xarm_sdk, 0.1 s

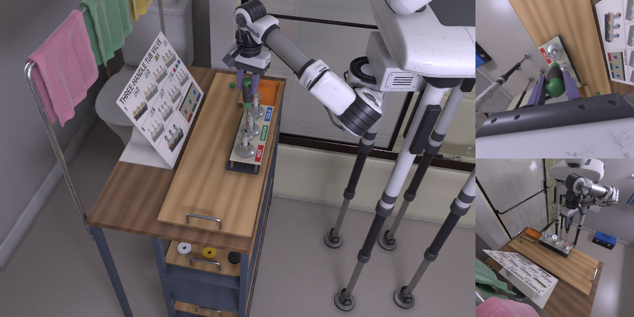R 615 78 328, 0 0 -100, 89 -46 0, 33. Camera 663 1103 1096, -2 -69 -72, -100 1 2
arm.set_servo_cartesian([614.8, 77.8, 327.8, 180.0, 0.0, 62.9])
arm.set_gripper_position(252)

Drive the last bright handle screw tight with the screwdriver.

arm.set_servo_cartesian([614.8, 77.8, 325.8, 180.0, 0.0, 37.9])
arm.set_gripper_position(216)
